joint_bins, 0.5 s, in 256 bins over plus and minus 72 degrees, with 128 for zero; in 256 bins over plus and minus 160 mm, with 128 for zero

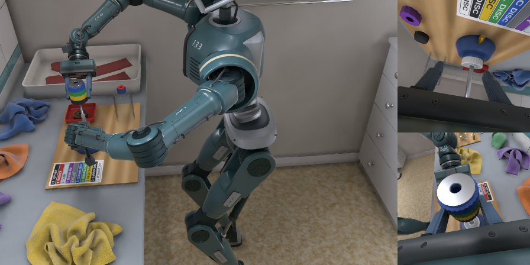R joints 106 28 -117 85 -19 39 -72, 520 23 222, 0 82 -58, 100 0 0, 55. L joints 84 46 -103 89 137 -45 106, 494 89 100, 0 -78 -63, 100 0 -1, 76. Torso joints 399. Base. Camera 212 1245 1003, -6 -78 -62, -100 9 -2

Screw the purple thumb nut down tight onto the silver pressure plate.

126 128 128 128 127 127 127 110 153 129 105 154 99 130 164 157 126 128 128 128
